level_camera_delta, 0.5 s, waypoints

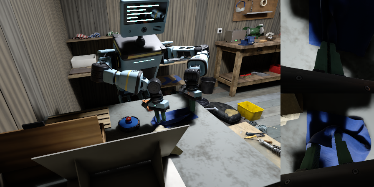R 82 531 776, 15 98 -10, -73 18 67, 28. L 278 518 862, 4 99 -12, -30 13 94, 3. Base. Camera 558, -3 42 91, 100 7 0

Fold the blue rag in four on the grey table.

R473495488500500500505 L500500500500500500503 B500500500
